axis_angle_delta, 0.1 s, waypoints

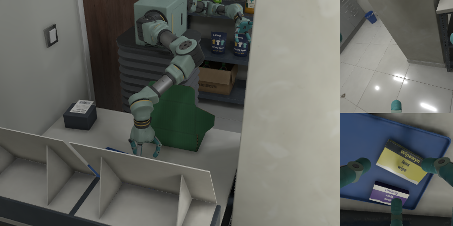R 225 -687 84, 0 0 -100, 94 -35 0, 74, tips 0 -46 146, 39 22 146, -39 23 147. L 434 221 258, 58 -73 -35, -77 -63 4, 142, tips 0 82 147, 71 -41 147, -71 -41 147. Base. Camera 775 -1771 1051, -32 78 -54, 93 37 -1

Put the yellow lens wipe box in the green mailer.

right position: 0.0 0.0 -3.5; gripper: 7.5; thumb: 0.0 0.0 0.0; index: 0.0 0.0 0.0; middle: 0.0 0.0 0.0
left position: 0.0 0.0 0.0; rotation: -0.29 -0.95 0.09 0.1
base: 0.0 0.0 0.0
